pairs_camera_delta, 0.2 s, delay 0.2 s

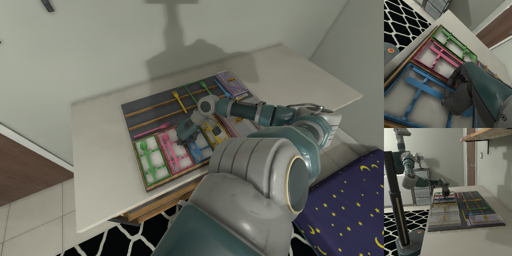R -20 68 720, 3 55 83, -92 34 -19, 2, tips 18 33 106, 19 57 108, 7 45 64, -10 42 58, -22 41 52. Base. Head -56 55. Camera 656, 0 -57 -82

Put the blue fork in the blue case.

position x=+0 y=-7 z=-10 grip=+3 thumb thumb_x=+0 thumb_y=-1 thumb_z=+0 index index_x=-1 index_y=+4 index_z=+0 middle middle_x=+0 middle_y=+0 middle_z=+2 ring ring_x=+0 ring_y=+0 ring_z=+1 little little_x=+0 little_y=+0 little_z=+1 | base forward=+0 left=+0 turn_left=+0.0 | head pan=+0.1 tilt=+0.0
